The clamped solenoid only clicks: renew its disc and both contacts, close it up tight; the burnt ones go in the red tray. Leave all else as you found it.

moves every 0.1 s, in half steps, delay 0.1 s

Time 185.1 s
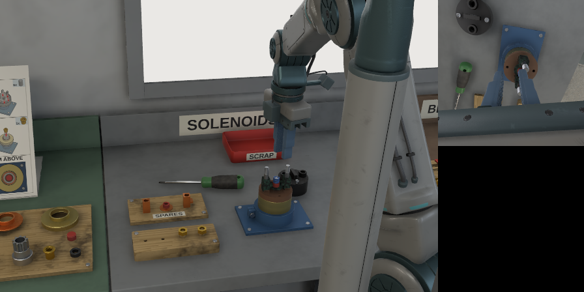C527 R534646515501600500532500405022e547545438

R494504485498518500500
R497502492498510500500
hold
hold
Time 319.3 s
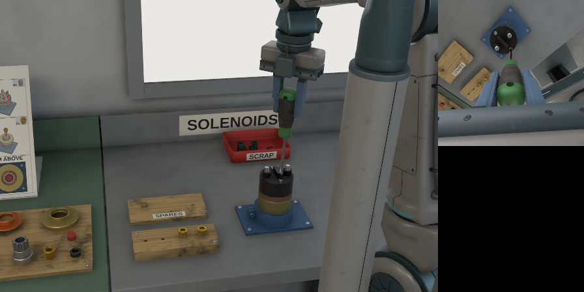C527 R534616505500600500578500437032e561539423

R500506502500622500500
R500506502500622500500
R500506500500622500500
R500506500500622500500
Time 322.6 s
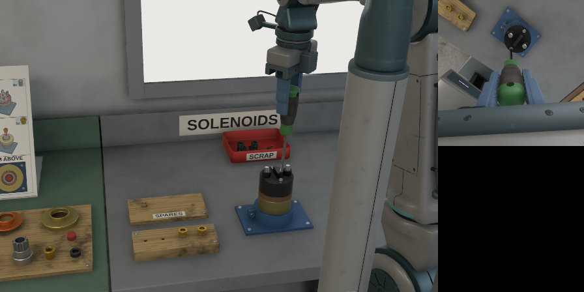C527 R534614505500600499541501591032e563539424

R500498500502380500500
R500498500500382500500
R500500500500390500500
R500502500500406500500
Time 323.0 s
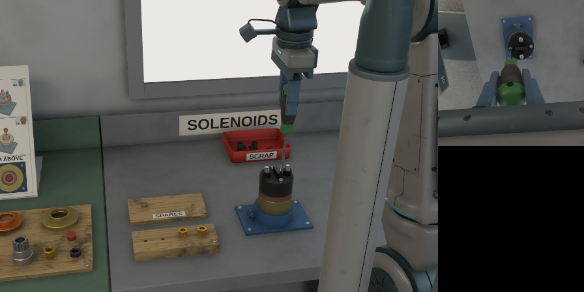C527 R534614505500600499461501592032e563539424

R500502498500440500500
R500506500
R500510502500496500500
R500510500500506500500
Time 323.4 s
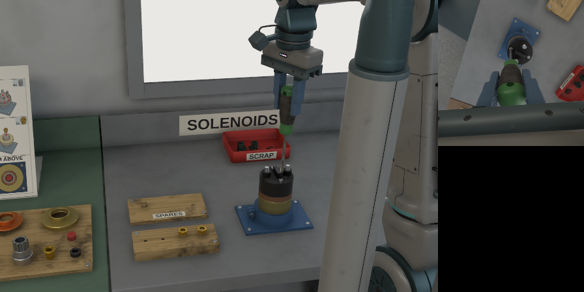C527 R534615505500600499432501573032e563539425

R500506500500536500500
R500506500500570500500
R500506500500600500500
R502506500500614500500
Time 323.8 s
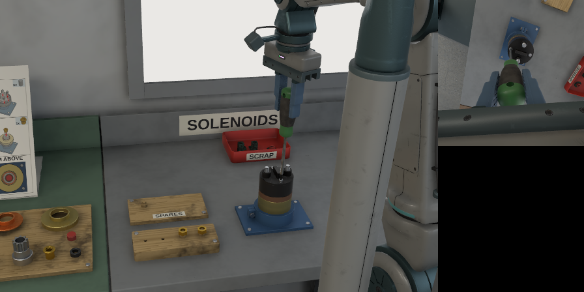C527 R534616505500600499457501590032e563539424

R500506500500622500500
R500506500500622500500
R500506500500622500500
R500506500500622500500
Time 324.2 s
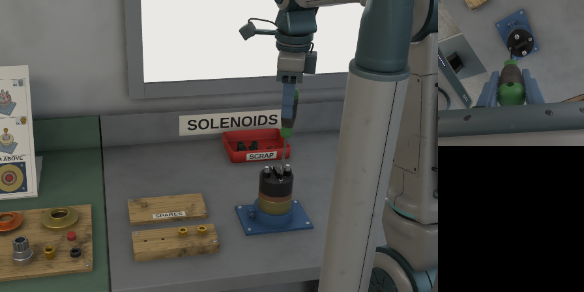C527 R534616505500600500536500593032e563539424

R500506500500622500500
R500506500500622500500
R500506500500622500500
R500506500500622500500
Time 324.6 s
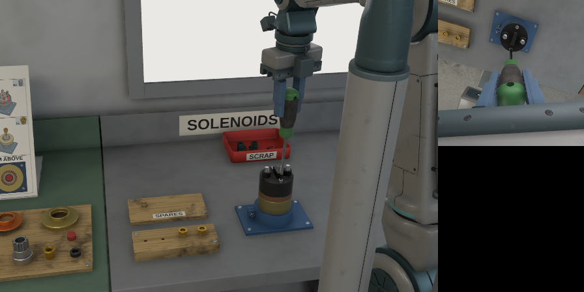C527 R534616505500600500596500526032e563539424

R500506502500622500500e490500499
R500506500500622500500
R500506500500622500500
R500506500500622500500
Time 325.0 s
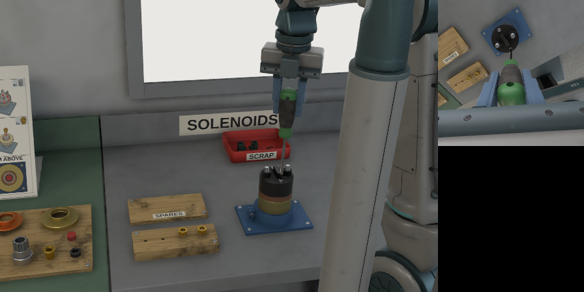C527 R534616505500600500585500447032e561539424

R500506502500622500500
R498506500500624500500
R500506500500624500500
R500506500500622500500
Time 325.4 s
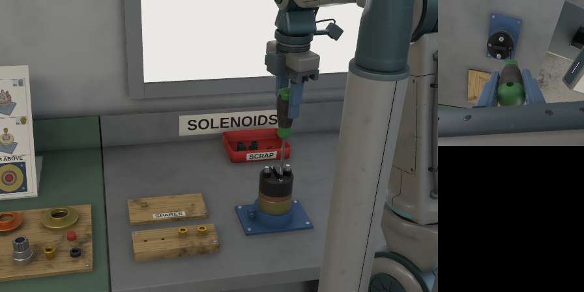C527 R534616505500600499527499404032e561539424

R500506502500622500500
R500506502500620500500
R500506502500612500500
R500506500500596500500
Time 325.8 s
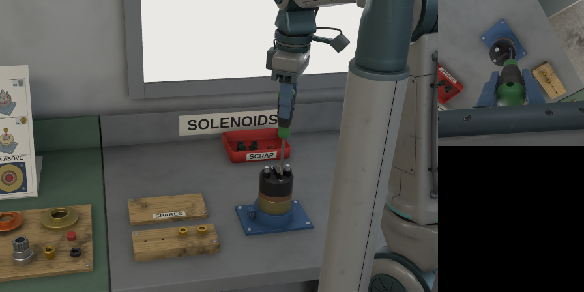C527 R534616505500600499448499414032e561539424

R498506500500562498500
hold
R500506500500506500500
hold
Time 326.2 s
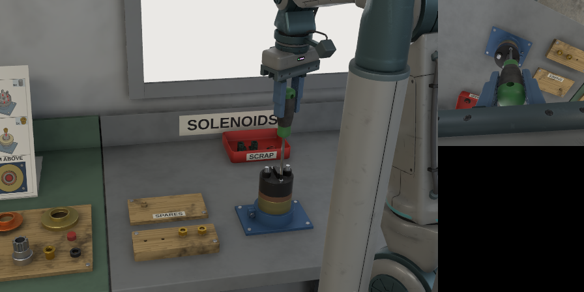C527 R534616505500600499422500438032e561539424

hold
R500496502
R500490500500496500500
R500488500500466500500
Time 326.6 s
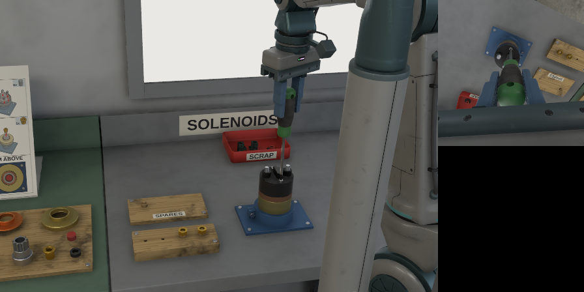C527 R534615505500600499422500438032e561539423

R500494500500428500500
R500498500500400500500
R500500500500388500500
R502498498500382500500
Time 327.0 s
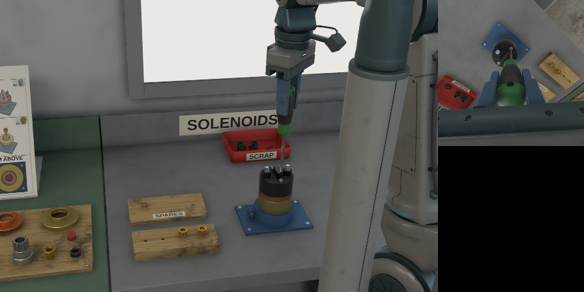C527 R534614505500600499462500407032e561539423

R502500500500380500500
R500500500500380500500
R500500500500380500500
R500498500500380500500
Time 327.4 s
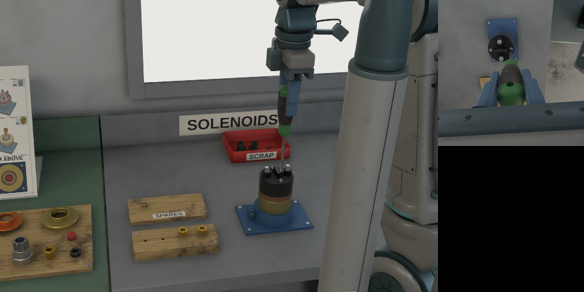C527 R534614505500600500542500409032e562539423

R502500500500380500500
R502500500500380500500
R502500500500380500500
R500500500500380500500
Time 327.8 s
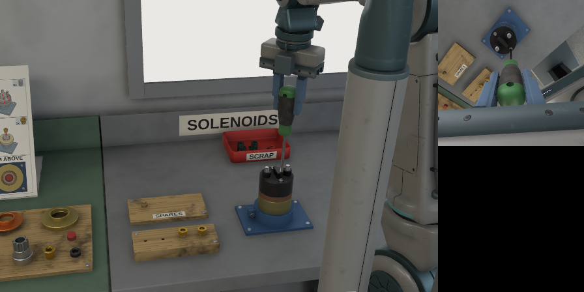C527 R534614505500600500598500480032e562539423

R500500500500380500500
R500500500500380500500
R500498500500378500500
R500498502500378500500
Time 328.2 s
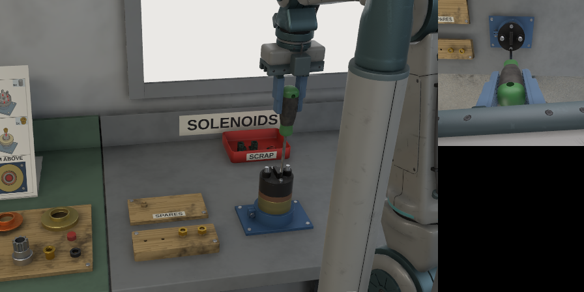C527 R534614505500600500587500550032e563539424

R500500500500380500500
R500500500500380500500
R500500500502380500500
R500498500502380500500
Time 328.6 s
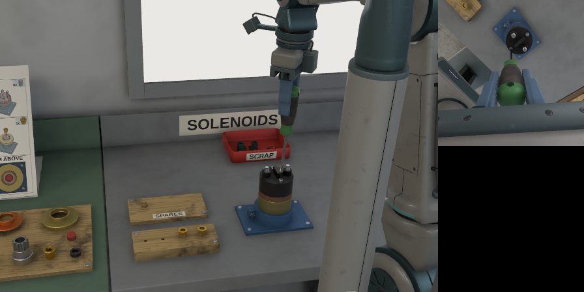C527 R534614505500600499521501598032e563539424

R500500500500382500500
R500500500500390500500
R500500502500404500500
R500502500500440500500
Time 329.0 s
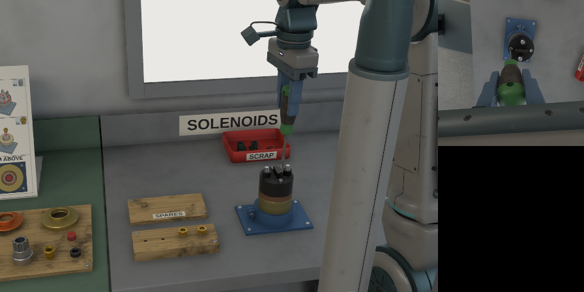C527 R534615505500600499446501584032e563539424

R500506500
R500510500500496500500
R500510500500506500500
R500506500500536500500
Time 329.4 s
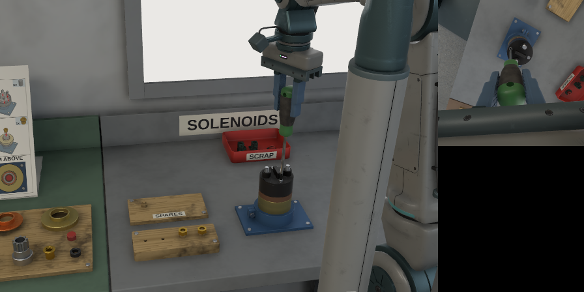C527 R534616505500600499432501573032e563539425

R500506500500572500500
R500506500500600500500
R500506500500614500500
R500506500500620500500
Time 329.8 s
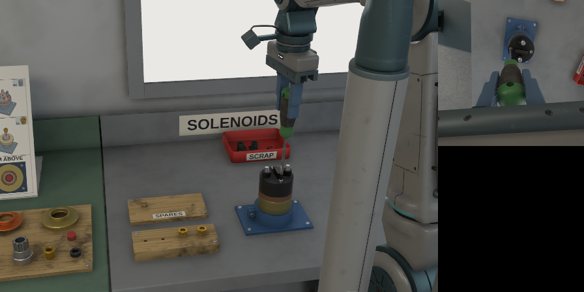C527 R534616505500600500486500599032e563539424

R500506500500622500500
R500506500500622500500
R500506500500622500500e492500497
R500506500500622500500
